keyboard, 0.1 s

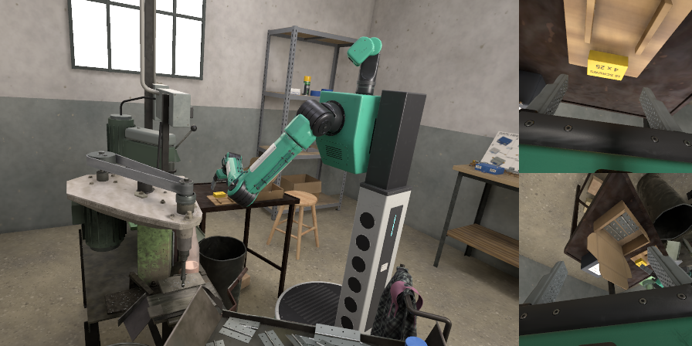R 286 345 1841, -42 91 0, -1 0 -100, 108. L -154 572 1683, -28 85 46, -85 1 -53, 96. Base. Camera 836, 3 27 96, 100 -9 0

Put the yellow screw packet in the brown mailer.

L> a3 f10 w4
